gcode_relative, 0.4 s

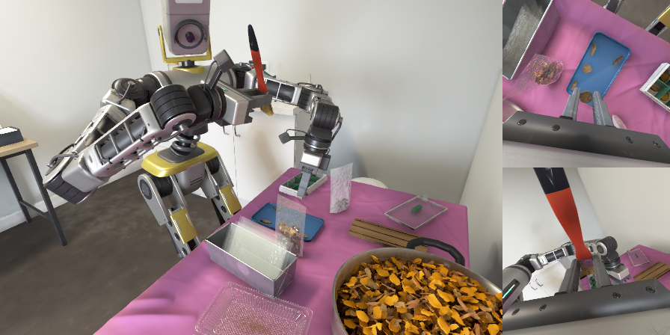R 443 -119 397, 5 100 -7, 96 -7 -25, 25. L 478 10 124, -14 -19 -97, -40 91 -12, 23. Base. Camera 845 -591 520, -62 66 -42, 74 67 -4

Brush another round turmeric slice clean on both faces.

T1 G91 G1 X9.5 Y22.7 Z-9.8 A0.0 B0.0 C0.0 S15.1
T2 G91 G1 X-29.1 Y1.1 Z92.5 A-18.7 B-1.0 C-21.5 S21.9
